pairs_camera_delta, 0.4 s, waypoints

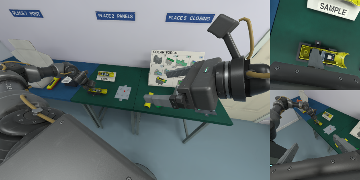R 72 -14 261, -63 2 78, 62 -58 52, 110. L -363 -15 831, 7 35 93, 99 12 -12, 0. Camera 1425, 0 -70 -71

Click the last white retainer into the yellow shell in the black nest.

R: position x=-1 y=+0 z=+1 | L: position x=+0 y=+12 z=+12 rotation rx=-0.7 ry=+0.2 rz=+0.5 grip=+1
